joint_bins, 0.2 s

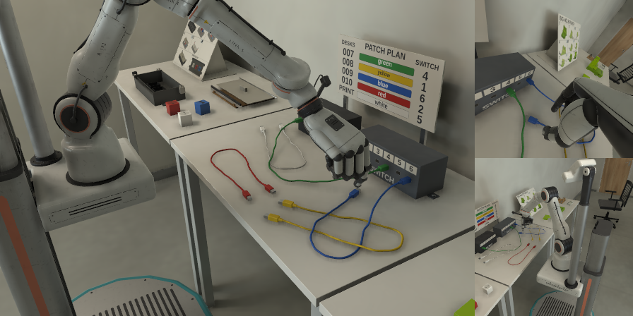R joints 29 26 105 -61 29 85, 615 -366 78, 14 4 -99, 29 -96 0, 23, tips 22 35 177, 21 97 178, 9 62 105, -14 57 94, -30 55 85. Torso joints 488. Base. Camera -31 -1128 663, 36 81 -47, 89 -44 -7

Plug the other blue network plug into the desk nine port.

123 140 120 120 129 140 43 128 128 128 128 128 128 128 128 128 128 128 128 128 128 128 128 128 128 128
